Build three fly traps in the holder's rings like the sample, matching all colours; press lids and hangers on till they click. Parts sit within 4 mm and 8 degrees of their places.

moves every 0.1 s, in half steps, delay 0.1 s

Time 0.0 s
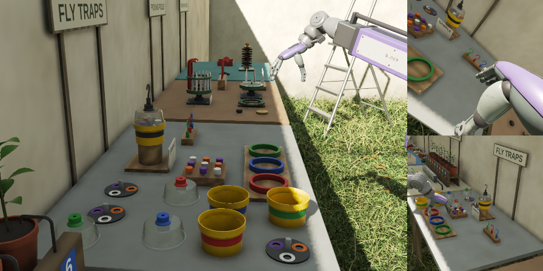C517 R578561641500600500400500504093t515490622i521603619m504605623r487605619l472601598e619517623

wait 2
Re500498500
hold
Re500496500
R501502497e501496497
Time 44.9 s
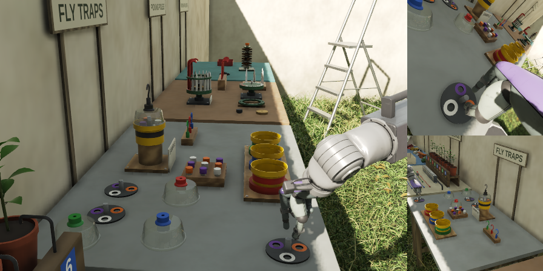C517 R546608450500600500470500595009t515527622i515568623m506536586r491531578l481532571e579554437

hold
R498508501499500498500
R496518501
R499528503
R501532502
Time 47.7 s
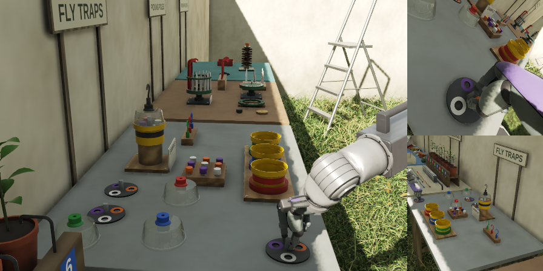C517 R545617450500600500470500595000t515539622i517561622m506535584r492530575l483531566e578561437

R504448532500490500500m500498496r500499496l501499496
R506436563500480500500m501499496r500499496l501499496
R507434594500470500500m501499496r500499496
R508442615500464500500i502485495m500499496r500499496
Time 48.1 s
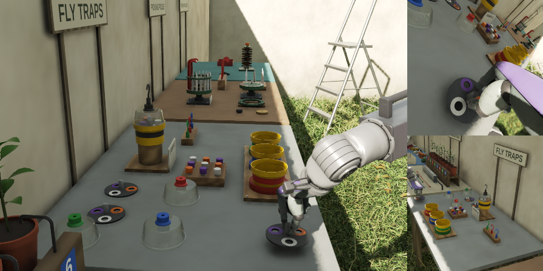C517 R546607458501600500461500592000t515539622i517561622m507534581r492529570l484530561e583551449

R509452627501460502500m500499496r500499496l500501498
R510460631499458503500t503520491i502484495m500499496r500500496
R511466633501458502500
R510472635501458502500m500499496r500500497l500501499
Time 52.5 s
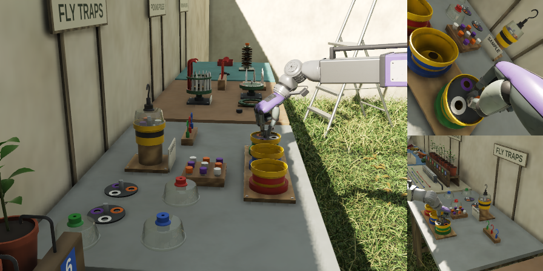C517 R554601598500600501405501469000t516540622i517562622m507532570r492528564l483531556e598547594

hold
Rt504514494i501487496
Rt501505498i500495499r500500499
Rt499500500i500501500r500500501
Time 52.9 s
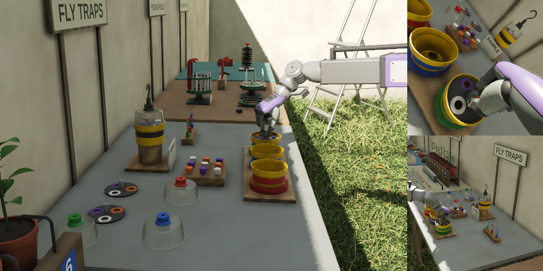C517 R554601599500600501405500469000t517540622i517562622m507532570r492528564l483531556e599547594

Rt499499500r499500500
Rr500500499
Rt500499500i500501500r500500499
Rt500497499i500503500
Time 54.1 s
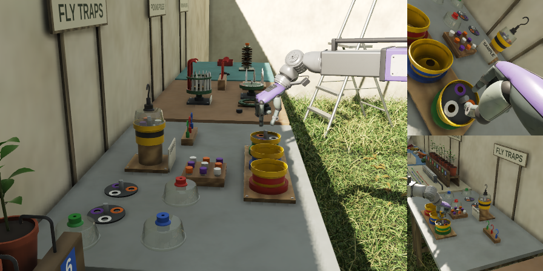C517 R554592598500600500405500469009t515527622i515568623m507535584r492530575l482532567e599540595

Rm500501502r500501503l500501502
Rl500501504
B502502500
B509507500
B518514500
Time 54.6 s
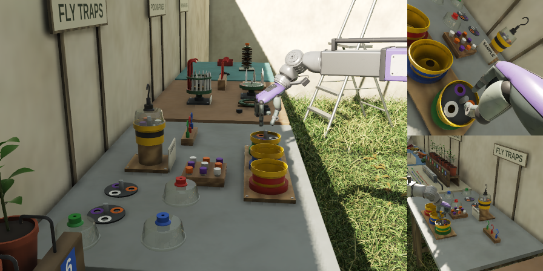C517 R553592598500600500405500469010t515527622i515567623m507536586r492531578l482532570e597540594

B526521500
B534527500
B541533500
B545537499
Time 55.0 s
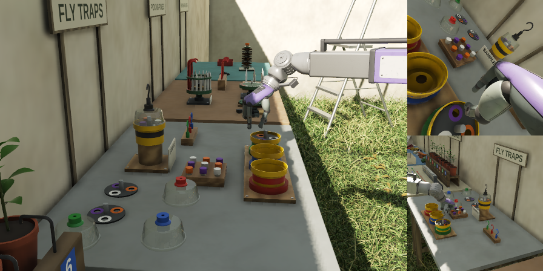C517 R541592588500600500405500469010t515527622i515567623m507536586r492531578l482532570e587540586

B549540499
B551541500
B550540500
B547537500
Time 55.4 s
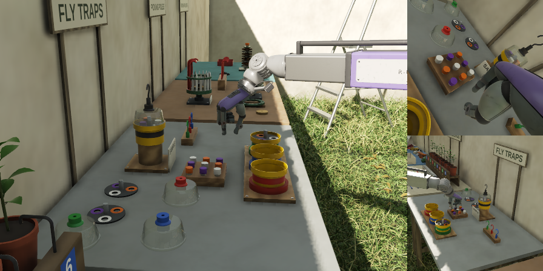C517 R515592570500600500405500469010t515527622i515567623m507536586r492531578l482532570e560540566

B544535500
B538531500
B531525500
B523519500
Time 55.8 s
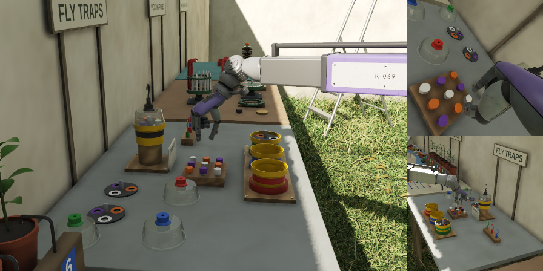C517 R497592557500600500405500469010t515527622i515567623m507536586r492531578l482532570e542540553

B514511500
hold
hold
hold
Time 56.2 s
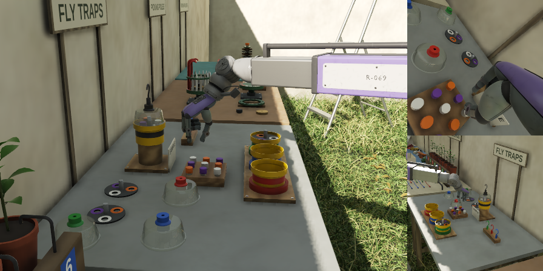C517 R494592554500600500405500469010t515527622i515567623m507536586r492531578l482532570e539539551

hold
hold
hold
R499498496500502500500
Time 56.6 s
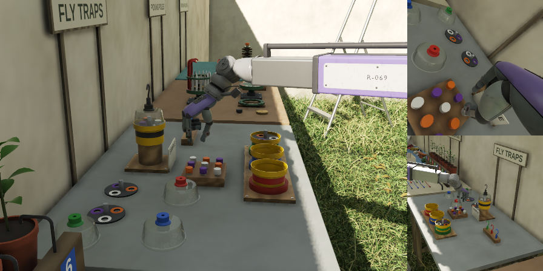C517 R494592554500600500405500469010t515527622i515567623m507536586r492531578l482532570e539540551

R486494482500510500500
R469492464500524500500
R449496439500540500500
R435504422500554500500
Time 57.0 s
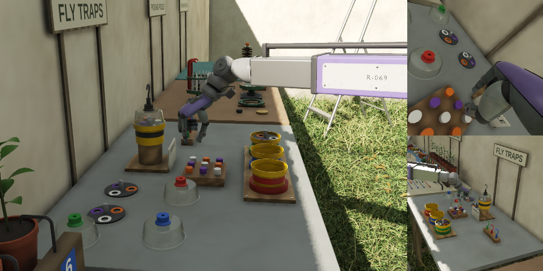C517 R488591548501600500401501484010t515527622i515567623m507536586r492531578l482532570e535539542

R422510407501564502500
R413514400503570501500
R410516397503574501500
R410518397501572502500
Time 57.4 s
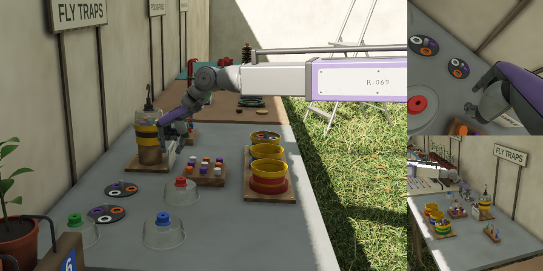C517 R471594529501600500405501531010t515527622i515567623m507536586r492531578l482532570e521541514

R412520398501572502500
R411522399501572502500
R411524399501572502500
R414528402501572502500
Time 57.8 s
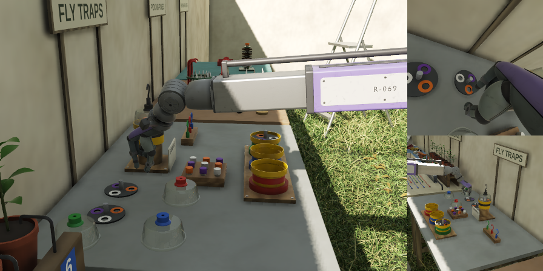C517 R453599508501600500431501573010t515527622i515567623m507536586r492531578l482532570e499546487

R422530409501566502500
R431530422501558502500
R451530444500542500500
R470528466500526500500
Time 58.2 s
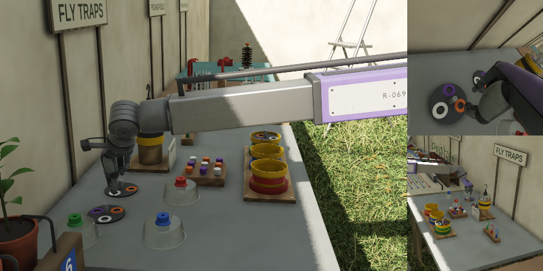C517 R439606492500600500465500594010t515527622i515567623m507536586r492531578l482532570e477552467

R489518487
hold
hold
R503496501500500500500
hold
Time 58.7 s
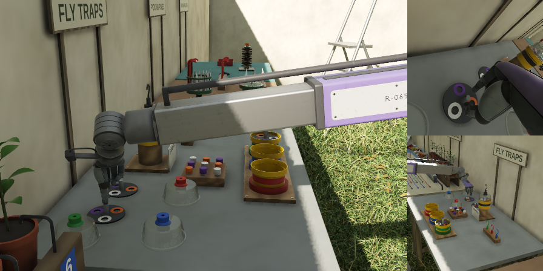C517 R437608490500600500469500595010t515527622i515567623m507536586r492531578l482532570e474554465

hold
R501498502
hold
R501498504
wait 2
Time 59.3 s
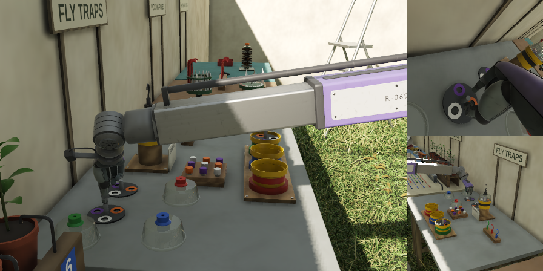C517 R437608490500600500470500595010t515527622i515567623m507536586r492531578l482532570e474554465

hold
R504508505
R504518507498500501500
R504526505
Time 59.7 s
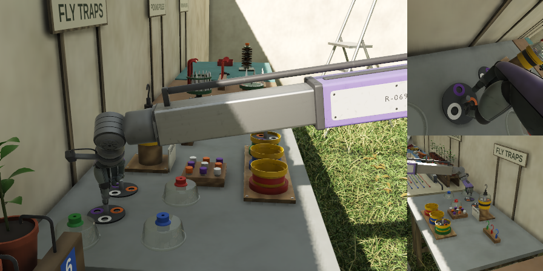C517 R438610491500600500470500595010t515527622i515567623m507536586r492531578l482532570e475556466

R503530503
R503530501
R503524501
R502512499
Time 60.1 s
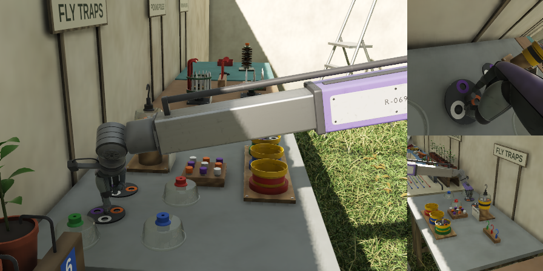C517 R438616491500600500470500595010t515527622i515567623m507536586r492531578l482532570e475561466

R502504499
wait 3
Rt499503500i500498500
Rt500504500i501496499
hold
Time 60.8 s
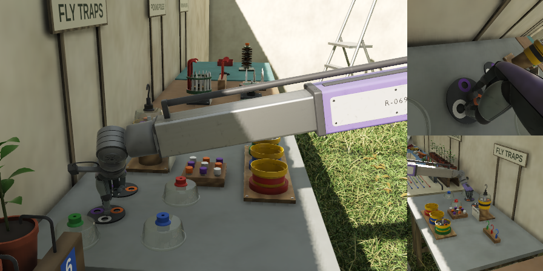C517 R438617491500600500470500595008t515528622i515567623m507536586r492531578l482532570e475562466

Rt500504501
Rt500503500i500502500
Rt500504500i499503501
Rt500505500i499504501
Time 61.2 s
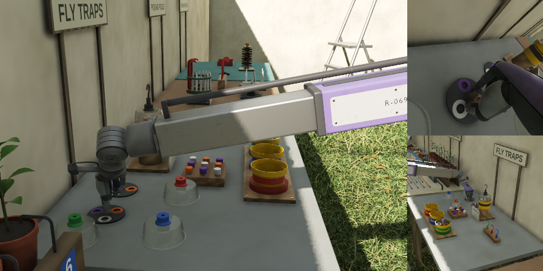C517 R438617491500600500470500595003t515533622i516565622m507536586r492531578l482532570e475562466

Ri500501500
Rt500504500i501497500
Rt500504500
Rt500504500i500499500
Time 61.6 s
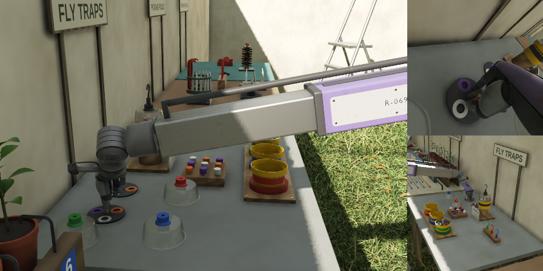C517 R438617491500600500470500595000t515537622i516566623m507536586r492531578l482532570e475562466

Rt500504500i500498500
Rt500499499i500496499
Rt500502499i500498500
Rt501509496i501493498m500499499r500500498l501500499
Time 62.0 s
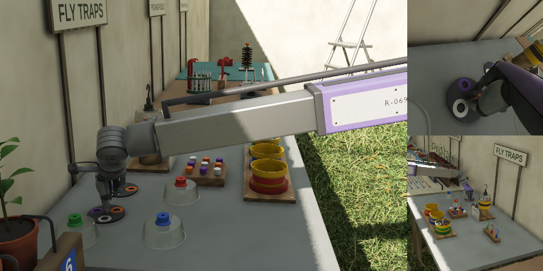C517 R438617491500600500470500595000t515538622i516563622m507537586r492531578l482532570e475562466

Rt502517493i502487497m500498496r500499496l501499496
Rt502519492i503482496
Rm500498496r500499496l502499496
R505486503m500498496r500499496l502500496
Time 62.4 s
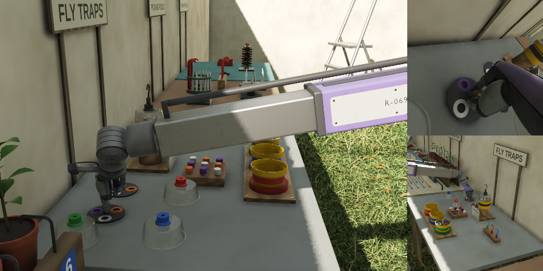C517 R438617491500600500470500595000t516540622i517562622m507535584r492530575l483531566e475562466

R511468507500498500500m500498496r500499496l501500496
R527448519500492500500i501485496m500498496r500499496l501499496
R551434534500482500500m500499496r500499496l500499496
R577432549500474500500m500499496r500499496l500500496
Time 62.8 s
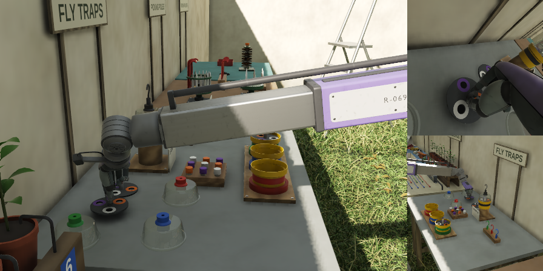C517 R443608494500600500464500593000t515539622i516561622m506534580r492529570l484531561e481554469

R597438561500468500500t502518492m500499496r500499496l500500497
R606450567500464500500m500499496r500499496l500500498
R611460571500462500500m500499496r500500496
R614466573500462500500m500499496
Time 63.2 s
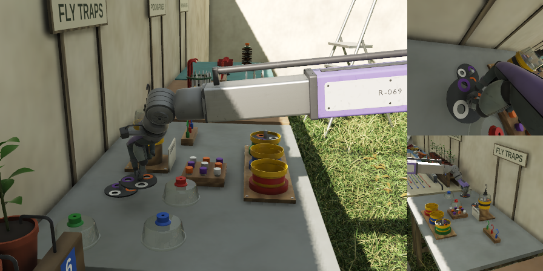C517 R463598507500600500442500582000t515539622i516561622m506533576r492528566l483531557e507545484

R614470573500462500500m501499496
R616474572500460500500m501499496r500501498
R616478574500460500500
R616482574500460500500m500500497r500501498
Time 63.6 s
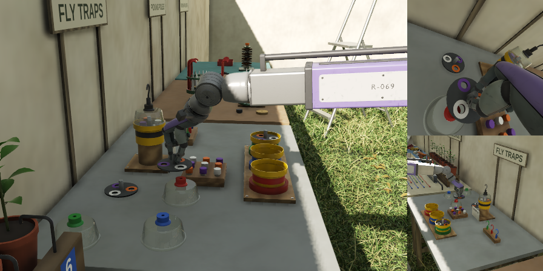C517 R486593522500600499422500563000t515539622i516561622m507532572r492529565l483531557e534540500

R616484574502460499500
R616486574502460499500
R614488573500460500500
R616492574499460496500
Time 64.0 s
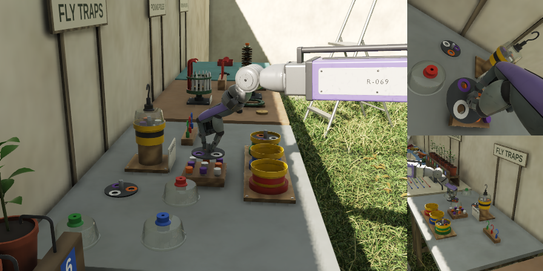C517 R506590535500600500409500542000t515539622i516561622m507532570r493529564l483531557e552538512

R614494575500458494500
R614496573501458489500
R614498573501458489500
R608504568500462487500
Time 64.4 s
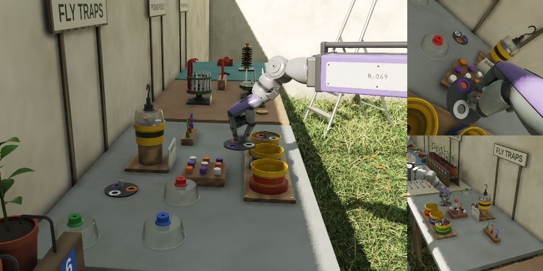C517 R533589552504600500401504511000t515539622i516561622m507532570r493529564l483531557e576536534

R598508563498464488500
R580514552498470488500
R556518537500480487500
R530518520500488487500
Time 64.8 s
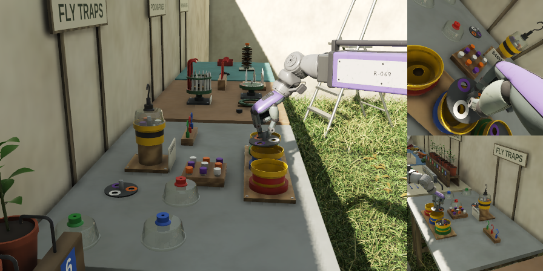C517 R549592562510599501401510491000t515539622i516561622m507532570r493529564l483531557e586537547

R513510508
hold
hold
hold
hold
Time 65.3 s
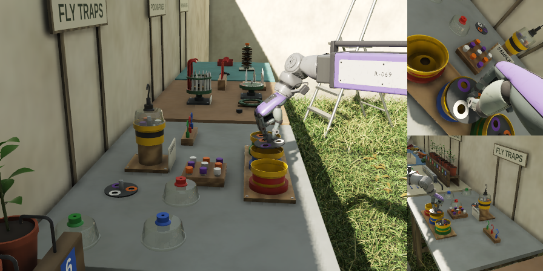C517 R551593563514599501402514489000t515539622i516561622m507532570r493529564l483531557e585538549

hold
R499500498
R499500496
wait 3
R496508501501506497500
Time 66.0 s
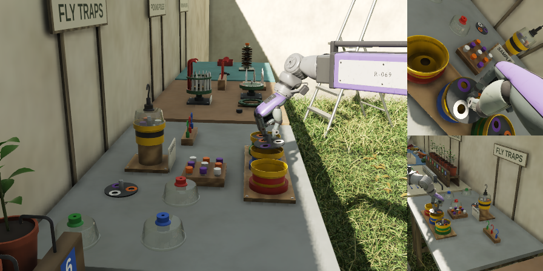C517 R551593563514599501402514489000t515539622i516561622m507532570r493529564l483531557e585538549

R494518502503512497500
R494518500501510497500
R494512500
R494508500501502502500
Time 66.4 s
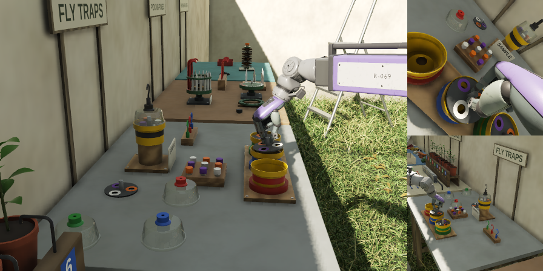C517 R550596563516599501401516494000t515539622i516561622m507532570r493529564l483531557e584539548

R496506499499502504500
R501508497499500511500
R506512500499500517500
R508516499500500519500
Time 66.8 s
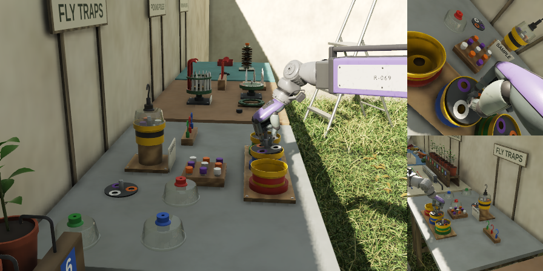C517 R549598563511599501401511495000t515539622i516561622m507532570r493529564l483531557e585542548

R508516499499500515500
R504510501499500509500
hold
hold
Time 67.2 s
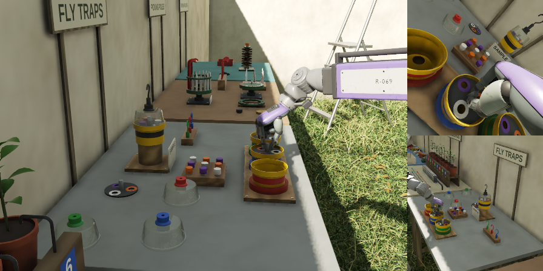C517 R550601563502600500400502495000t515539622i516561622m507532570r493529564l483531557e590546548

R502498499t503514494i502489497
Rt501505498i501496499r500500499
Rt500499500i500499500r500500501
R499498498i500499500r499500500
Rt500499500i499500500r500500499
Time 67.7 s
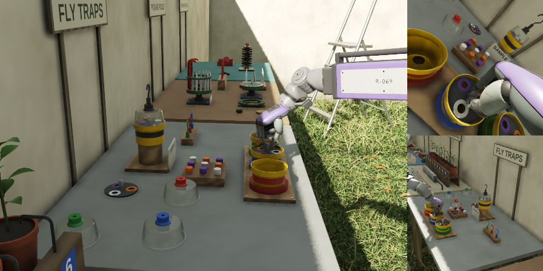C517 R550601563502600500400502495000t515538622i516563622m507532570r493529565l483531557e590546547

Rt500499500r500500499
Rt500497499i499503500
R500496500t500491500i499507501m500500504r500500503l500500502
R500478500t500491500m500501507r499501506l500500505
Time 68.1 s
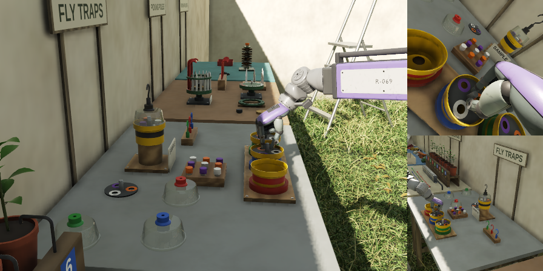C517 R550600563502600500400502495000t515536622i515564622m507532570r493529565l483531557e590546547

R497460499i500503500m499502512l500501510
R480452492500506500500i500499500r499500503l500501506
R455456485500516500500m499502506r500500506
R422470475500526500500m500502504r500500505l500501502
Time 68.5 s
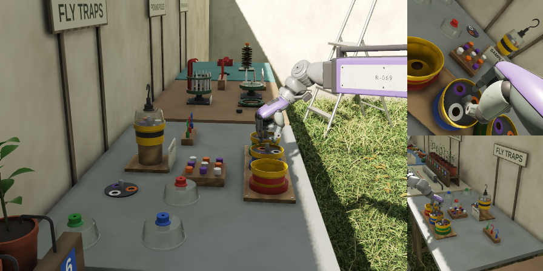C517 R548593562502600500400502498009t515528622i515569623m506534581r492530572l482531564e587539545

R394484465501536502500m500501503r499502505l500501502
R377496458501542502500m500501503r499502503l500501506
R373502457501544502500m500501503
R368508456501546504500
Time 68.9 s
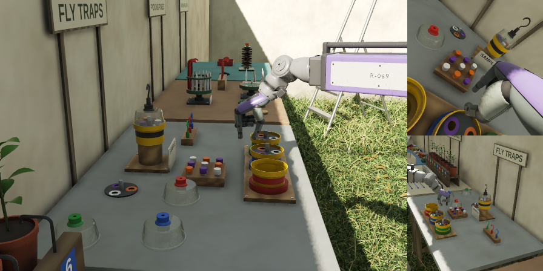C517 R527590555502600499403502523009t515527622i515568623m506536585r491531577l482532568e568538534

R368512456501546504500
R368514456501546504500
R370516456501544502500
R370518456501546502500
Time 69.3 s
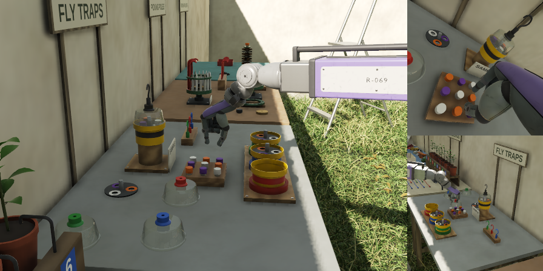C517 R500593547501600499415501552010t515527622i515568623m506536587r491532579l482532570e543540522

R370520456503546501500
R370522456503546501500
R373524457501544502500
R373526457501544502500
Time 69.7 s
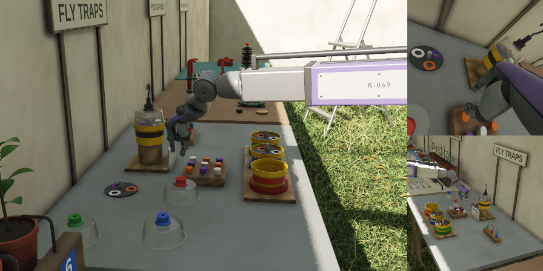C517 R474597538501600500435501576010t515527622i515568623m506536587r491532579l482532570e514545509

R373528459501544502500
R385528462501540502500
R399530467501536502500
R427530477501526502500
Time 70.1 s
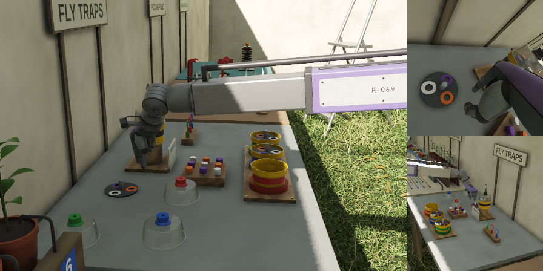C517 R449603530501600500460500592010t515527622i515568623m506536587r491532579l482532570e485551499

R456528487500516500500
R483516493
hold
R502498499
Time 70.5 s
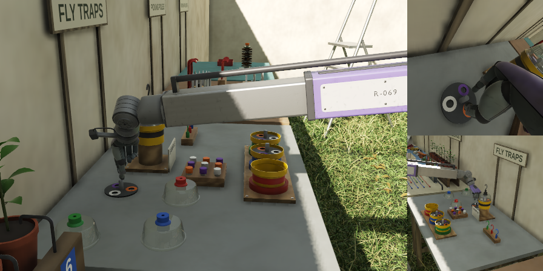C517 R441608527501600500470500595010t515527622i515568623m506536587r491532579l482532570e477554497

hold
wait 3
R503496503
hold
hold
